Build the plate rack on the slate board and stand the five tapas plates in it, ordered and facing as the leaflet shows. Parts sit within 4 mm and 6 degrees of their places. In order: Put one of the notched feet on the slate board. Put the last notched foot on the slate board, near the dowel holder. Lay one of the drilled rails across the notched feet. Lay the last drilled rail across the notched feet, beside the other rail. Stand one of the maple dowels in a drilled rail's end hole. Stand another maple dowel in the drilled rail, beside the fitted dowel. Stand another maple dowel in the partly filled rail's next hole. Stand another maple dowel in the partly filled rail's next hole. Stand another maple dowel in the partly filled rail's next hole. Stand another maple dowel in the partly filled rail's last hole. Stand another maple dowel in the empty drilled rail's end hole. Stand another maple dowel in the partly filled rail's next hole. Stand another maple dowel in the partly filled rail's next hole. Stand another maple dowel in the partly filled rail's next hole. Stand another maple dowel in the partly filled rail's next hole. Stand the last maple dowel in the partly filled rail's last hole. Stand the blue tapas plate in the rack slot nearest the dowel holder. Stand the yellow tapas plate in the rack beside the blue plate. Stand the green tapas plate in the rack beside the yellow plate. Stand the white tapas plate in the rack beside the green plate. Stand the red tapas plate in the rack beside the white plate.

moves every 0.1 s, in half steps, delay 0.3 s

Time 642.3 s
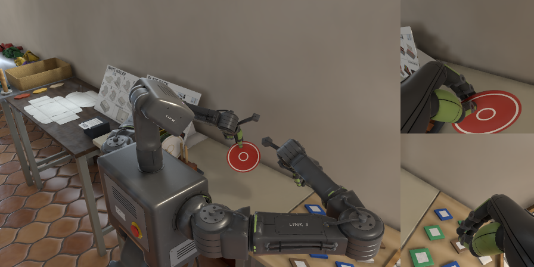C530 R578687494501599513575491565000t516542623i524551626m506550625r490542561l479540555e581650397 L533699579524596515508514401000t515461625i524446626m506446626r490457556l478458551e451649570

R548438429498508491500 L499484521507494505500
R546440433498508491500
R536452447499506493500
R523466462499506496500
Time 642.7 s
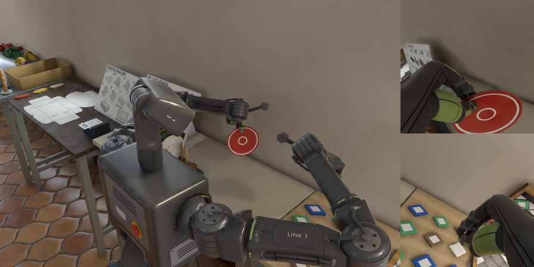C530 R589674478509599512578486560000t516542623i524551625m506550625r490542561l479540555e577647383 L535691594512596526518524405000t515461625i524446626m506446626r490457556l478458551e458645567

R510482481
hold
hold
hold
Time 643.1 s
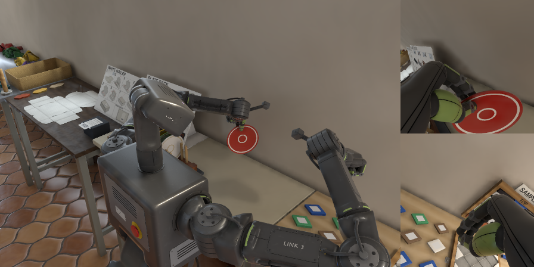C530 R598664466514598510581483557000t516542623i524551625m506550625r490542561l479540555e573646374 L535690594511595528519526405000t515461625i524446626m506446626r490457556l478458551e458645567

hold
hold
R496498501
R494498502 L496496501
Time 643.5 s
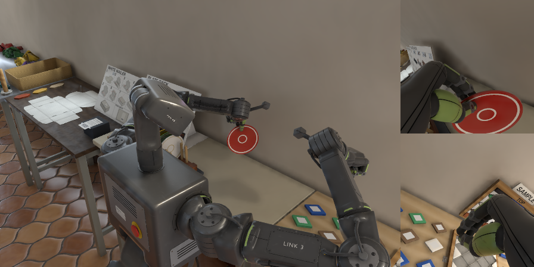C530 R599663465514599510581483556000t516542623i524551625m506550625r490542561l479540555e573646374 L535690595511595528519526405000t515461625i524446626m506446626r490457556l478458551e458645567

hold
hold
hold
B498498503
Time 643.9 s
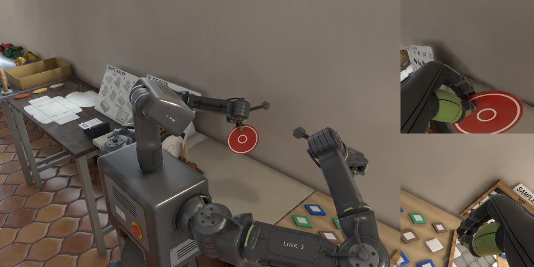C530 R598664466514599510581483556000t516542623i524551625m506550625r490542561l479540555e573646374 L535690595511595528519526405000t515461625i524446626m506446626r490457556l478458551e458645567

B491493515
B481484532
B471476547
B464469558
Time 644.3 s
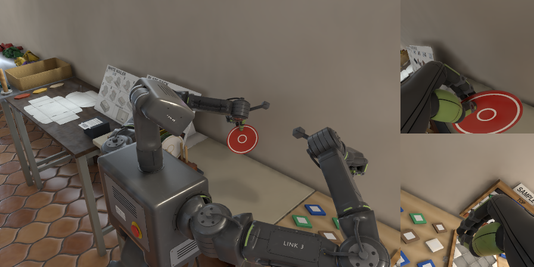C530 R598664466514599510581483556000t516542623i524551625m506550625r490542561l479540555e573646374 L535690595511595528519526405000t515461625i524446626m506446626r490457556l478458551e458645567

B459466565
B459465567
B461467564
B467471555
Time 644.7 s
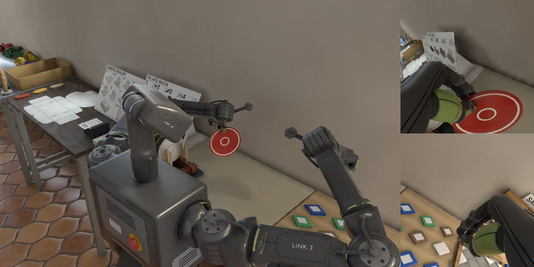C530 R591663469513598512573483566000t516542623i524551625m506550625r490542561l479540555e579646374 L512690589507595529531525408000t515461625i524446626m506446626r490457556l478458551e439645551

B475478542
B485487526
hold
hold
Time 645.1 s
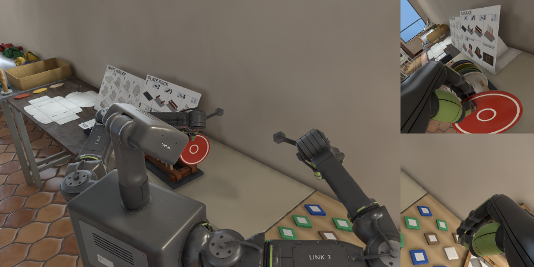C530 R582663471510598514559483579000t516542623i524551625m506550625r490542561l479540555e587646377 L481690573502595530548526416000t515461625i524446626m506446626r490457556l478458551e418645523

hold
L497498500
hold
Lt501485494i498507497m500504498
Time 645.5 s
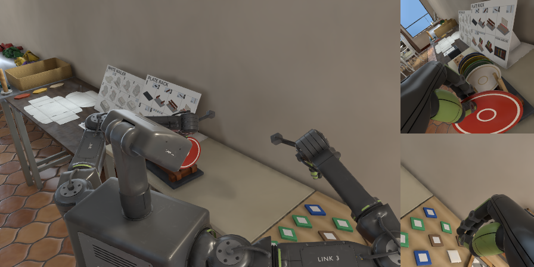C530 R580664472509598514555483581000t516542623i524551625m506550625r490542561l479540555e590646379 L475690570500595530551526418000t515461625i524446625m506446626r490457556l478458551e413645516

hold
hold
hold
hold
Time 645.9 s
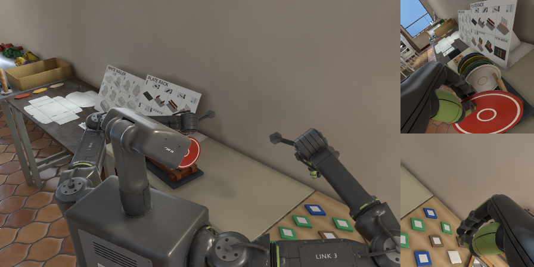C530 R580663472509598515555483582000t516542623i524551625m506550625r490542561l479540555e589646378 L475690570500595530551526418000t515461625i524446625m507445626r490457556l478458551e413645517

L491484520502494506500
L483468545506490513500
L478456567507486518500
L475452580509482521500
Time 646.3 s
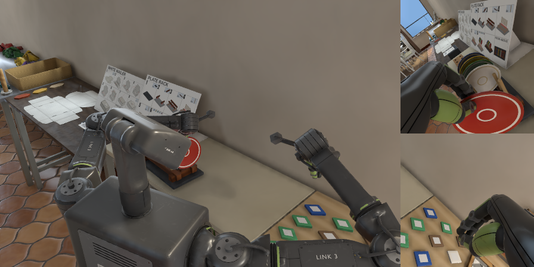C530 R580664473509599514555483582000t516542623i524551625m506550625r490542561l479540555e589646378 L475690570500595530551526418000t515460624i523446625m507445626r490457556l478458551e413645517

L475450586509482524500
L475454580509484524500
L481482552506488516500
L489514522504494507500
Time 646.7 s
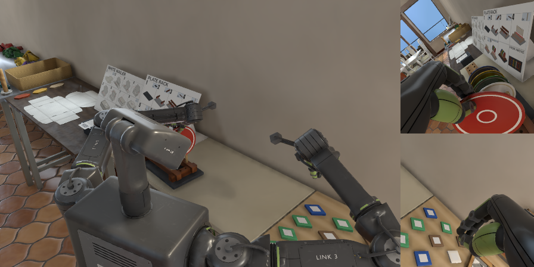C530 R580663472509598514555483581000t516542623i524551625m506550625r490542561l479540555e589646378 L470683584485593533556536425000t515460624i523446625m507445626r490457556l478458551e422643516

L494520505
Lt502486495m499506497
hold
hold
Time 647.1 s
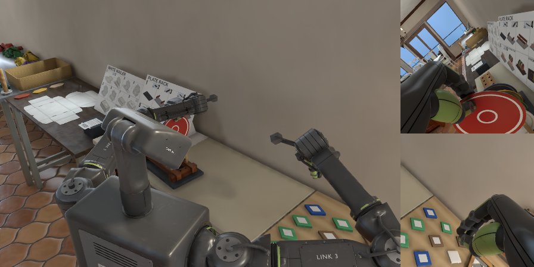C530 R580664472509599514555483582000t516542623i524551625m506550625r490542561l479540555e589646378 L467679597471589534557545432000t515460624i523446625m507444626r490457556l478458551e434645514

L499512498505496503500
L499530498508490506500
L497550497505492503500
L496560498504496502500e522530498
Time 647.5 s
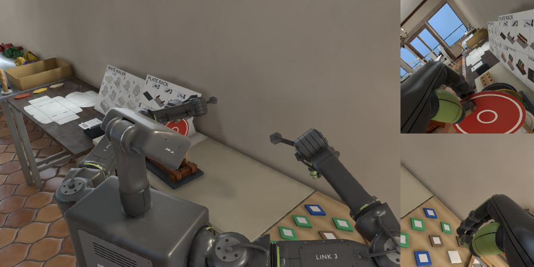C530 R580663472509598515555483582000t516542623i524551625m506550625r490542561l479540555e589646378 L466681597471589535557545432000t515460624i523446625m506445626r490457556l478458551e434645514

L494566499e519534498
L496564498
L496560498
L494548499
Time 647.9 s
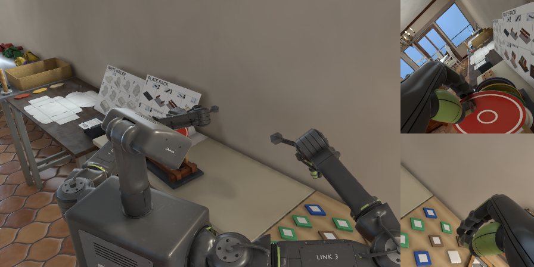C530 R580664472509599514555483582000t516542623i524551625m506550625r490542561l479540555e589646378 L466691597466587537559550437000t515460624i523446625m506445626r490457556l478458551e438651514

L493532501
L494520499
L496512498
L496508498
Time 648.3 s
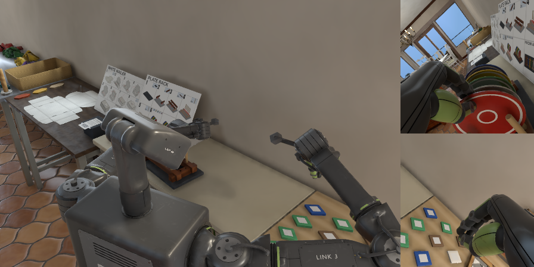C530 R580664472509599514555483582000t516542623i524551625m506550625r490542561l479540555e589646378 L466703597466586537559550437000t515460624i523446625m506445626r490457556l478458551e440659513

hold
L497504497
hold
hold
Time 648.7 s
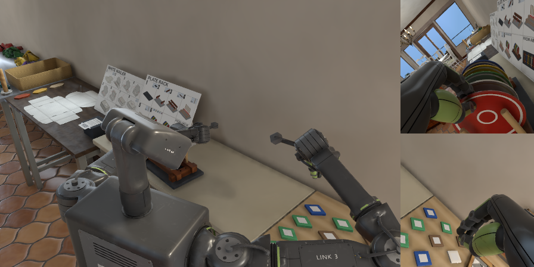C530 R580663472509598515555483582000t516542623i524551625m506550625r490542561l479540555e589646378 L465707598466586537559551437000t515460624i523445625m506444626r490457556l478458551e441661513

Lt501493498i499504499m500503499
Lt500501500i500501500m500501500
L497502497t500502500i500498500m500498500
Lt500504500i500496500m500496500
Lt500506500i500495499m500495499r500501502l500501502
L497498497r500504503l500502504
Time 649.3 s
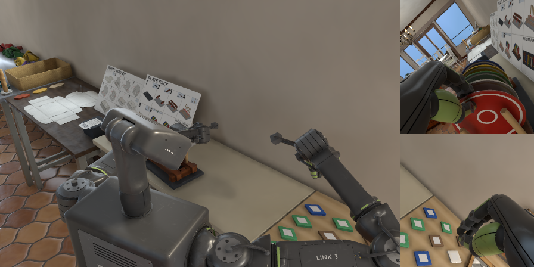C530 R580664472509599514555483582000t516542623i524551625m506550625r490542561l479540555e589646378 L465708598466586537559551437001t515460624i523444626m507443626r490457556l478458551e441661513

L501486494i500498500m500499499r500502506l500501503
L504476489r500501504l501502503
L509468485r500500503l501502503
L510464484r500500502
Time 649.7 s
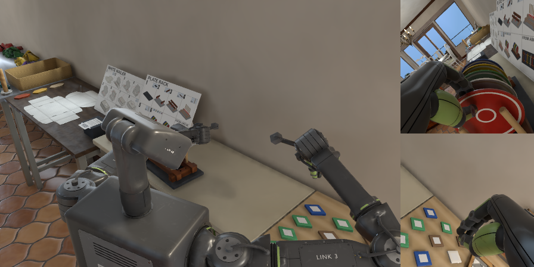C530 R580664472509599514555483582000t516542623i524551625m506550625r490542561l479540555e589646378 L466708598466586537559550437012t515467624i523439625m507439625r490460558l478460554e441661513

L509470485r500500502l500500502
L504476489r500500502
L499486493r500500502l500500501
Lr500500502l500500501
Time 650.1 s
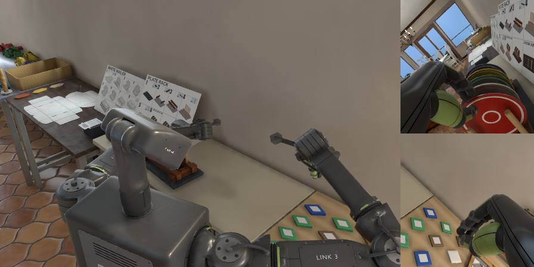C530 R580664472509598515555483582000t516542623i524551625m506550625r490542561l479540555e589646378 L468701595466586537559550437013t515467624i523439625m507439625r490460563l479462557e440658513

Lr500500502
Ll501499501
L497498497t500507500i500494500m500494500
Rt501493502i501508502m501509502r500499501l500500501 L494492487499508498500t500518500i500482500m500482500
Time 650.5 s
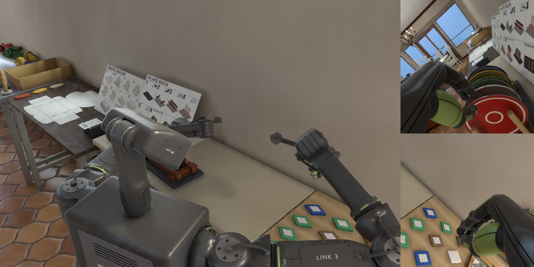C530 R580664472509599514555483582000t516542623i524551625m506550625r490542561l479540555e589646378 L469699594466586537559550437013t515467624i523439625m507439625r490460565l478462559e440656513

Rt501474503i502526503m501525503r500500502l500500503 L489482478496518498500t500529500i500472500m500474501e439470514
Rt501463501i501536501m500533501r500500502l500500503 L482474468493528495500m500477500e416458517
Rt500469499i500529498r500500502 L478472458492534494500
Ri498517497m500518498r500500502l500500502 L479470453492536494500
Rt499493499r500500502 L480468454492536496500
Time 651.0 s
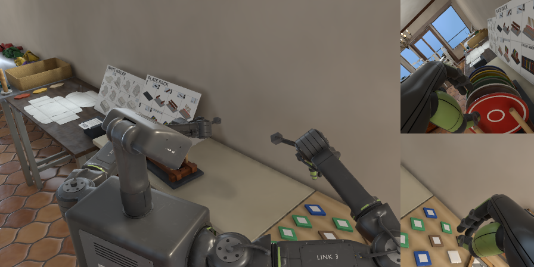C530 R580664472509599514555483582011t516534625i525560628m507560627r490541562l478540556e589646378 L469698592469587538555549433047t515484625i524422626m507422626r490460566l479461559e433653515

L482468456490536498500
Rr500499501l501499501 L482470456490536498500
Rt499500500r500499501 L482468456492536496500e421482482
L482468456490536498500e425482479
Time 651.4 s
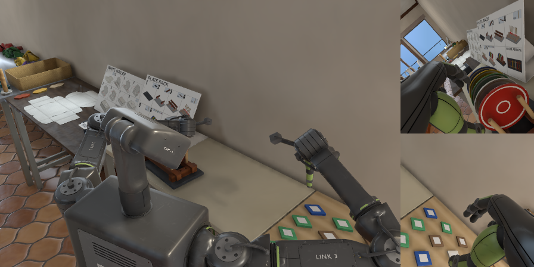C530 R580663472509598514555483582071t516503624i524590626m506589626r490541564l478540559e589646378 L465691582482590540537544418073t515497624i523410626m507409625r490460566l479461559e411645517

L482468456492536499500e427484475
L483468457492536499500e432492474
L483470457490536500500
L483468457490536500500
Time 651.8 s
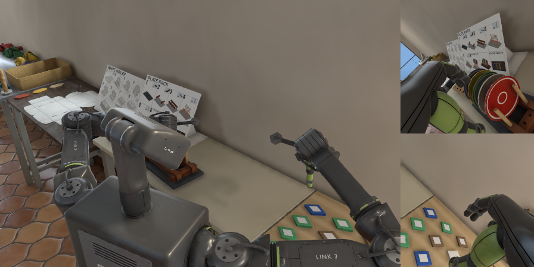C530 R580664472509599514555483582073t515502624i524591625m507590625r490540566l479539560e589646378 L462685573494593537514538408073t515498624i523410626m507409625r490460566l479461559e393641513

R499498498 L483468457492536499500
L483468457493536501500
L483468457491538502500
L483468457491538502500
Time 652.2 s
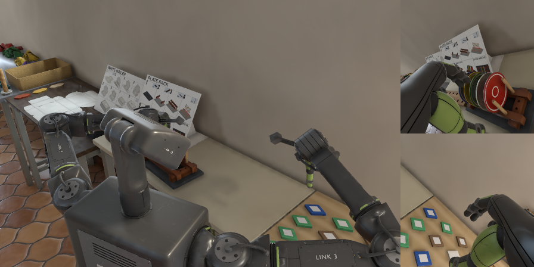C530 R580663472509598514555483582073t515502624i524591625m507590625r490540566l479539560e589646378 L459679563504595531488532406073t515498624i523410625m507409625r490460566l479461559e379640507

L484470456493536504500
L484468456491536505500
L486468457491536505500
L485470460493534504500
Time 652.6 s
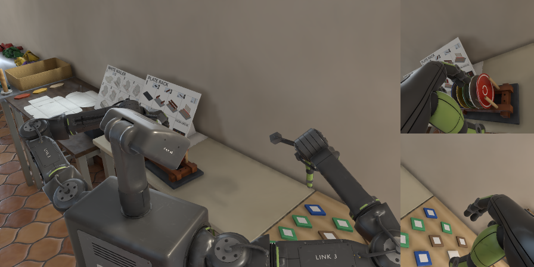C530 R580663472509599514555483582073t515502624i524591625m507590625r490540566l479539560e589646378 L455672554510597524462526411073t515498624i523410625m507409625r490460566l479461559e367642500

L489476468495528504500
L491482476497520503500
L496490485
hold
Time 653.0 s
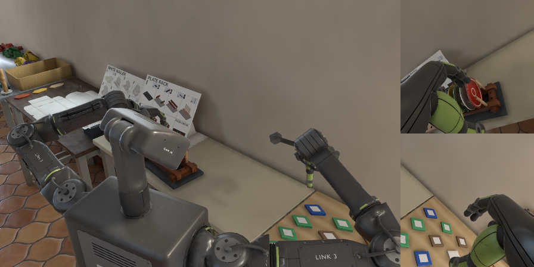C530 R580663472509599514555483582073t515502624i524591625m507590625r490540566l479539560e589646378 L452666545512598515439520423073t515498624i523410625m507409625r490460566l479461559e361643495

hold
hold
L499498498
hold
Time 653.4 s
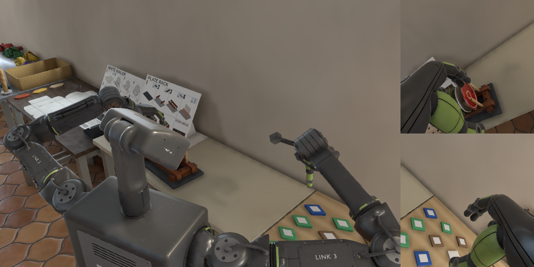C530 R580663472509599514555483582073t515502624i524591625m507590625r490540566l479539560e589646378 L451664542513598513432518429073t515498624i523410625m507409625r490460566l479461559e360643494

R499498496
R502498496
hold
hold
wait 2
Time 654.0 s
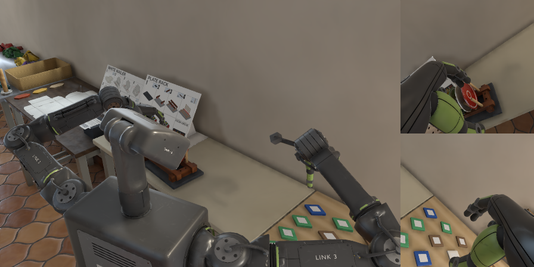C530 R580663472510598514555483582073t515502624i524591625m507590625r490540566l479539560e589646378 L451664542512598513432518429073t515498624i523410625m507409625r490460566l479461559e360643494

hold
hold
hold
hold
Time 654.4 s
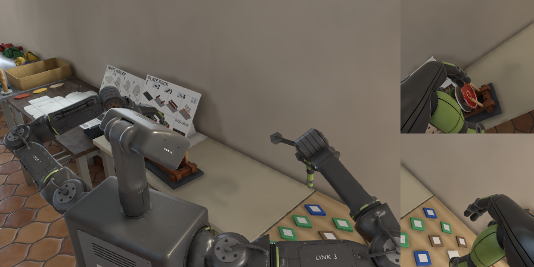C530 R580663472509599514555483582073t515502624i524591625m507590625r490540566l479539560e589646378 L451664542512598513432518429073t515498624i523410625m507409625r490460566l479461559e360643494

hold
hold
hold
hold
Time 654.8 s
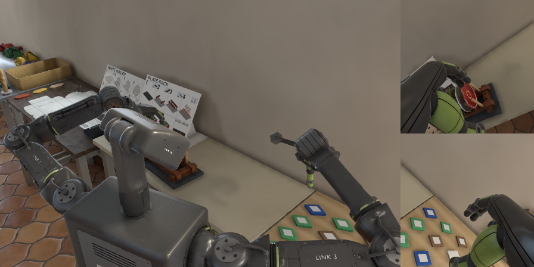C530 R580663472509599514555483582073t515502624i524591625m507590625r490540566l479539560e589646378 L451664542512598513432518429073t515498624i523410625m507409625r490460566l479461559e360643494

done
